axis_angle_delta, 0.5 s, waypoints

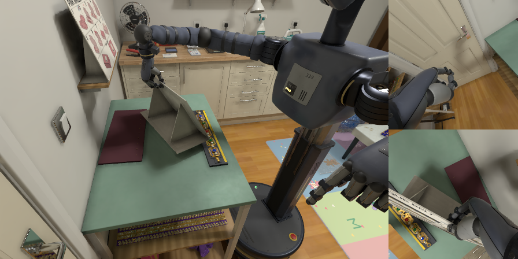R 542 -373 304, -66 -12 -74, 73 13 -67, 0, tips 15 40 124, 24 52 126, 5 53 125, -10 42 56, -22 42 51. L 398 384 414, 0 0 -100, -100 0 0, 0, tips 33 -78 94, 28 -110 122, 5 -40 64, -10 -38 59, -22 -37 55. Base. Camera 729 474 718, -31 -72 -62, -93 37 3

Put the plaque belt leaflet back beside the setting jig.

right position: -0.7 -5.6 -1.4; rotation: -0.01 0.01 -1.00 19.3; thumb: 0.5 3.2 -1.7; index: -0.6 -1.9 -1.0; middle: 0.0 -1.5 -0.9; ring: 0.1 -0.1 0.1; little: 0.1 -0.2 0.2
left position: 0.0 0.0 -0.1; thumb: 0.0 0.0 0.0; index: 0.0 0.1 0.0; middle: 0.0 0.0 0.0; ring: 0.0 0.0 0.0; little: 0.0 0.0 0.1
base: 0.1 0.0 0.0
